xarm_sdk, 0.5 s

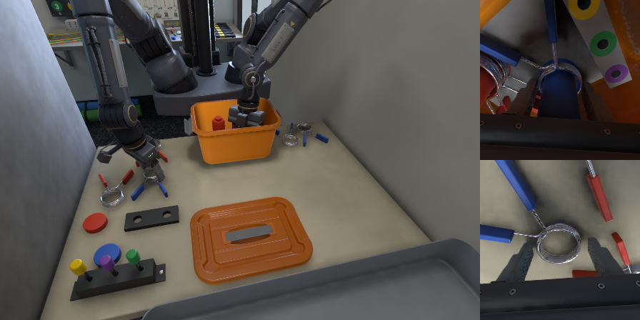R 384 -278 22, -12 17 -98, -83 -56 0, 74. L 366 30 45, 15 -15 -98, 70 71 0, 58. Base. Camera 1025 -209 557, -72 25 -64, 32 95 1
right.set_servo_cartesian([384.1, -277.5, 22.5, 179.7, 11.9, -55.9])
right.set_gripper_position(569)
left.set_servo_cartesian([365.8, 30.2, 45.1, 179.9, 12.1, 135.4])
left.set_gripper_position(450)
base.move(0.0, 0.0, 0.0)

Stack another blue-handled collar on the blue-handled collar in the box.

right.set_servo_cartesian([383.9, -277.9, 22.7, 179.8, 11.8, -55.9])
right.set_gripper_position(407)
left.set_servo_cartesian([365.7, 29.7, 45.6, 179.9, 12.0, 135.4])
left.set_gripper_position(565)
